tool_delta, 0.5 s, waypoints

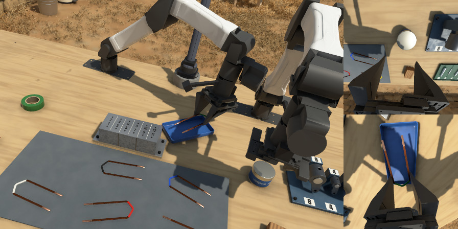R 166 516 627, -12 99 -8, -56 -1 83, 43. L 301 449 421, -3 100 -3, 92 1 -39, 75. Camera 562, 9 63 77, 99 -14 0

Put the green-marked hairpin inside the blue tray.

R500501507499501500495
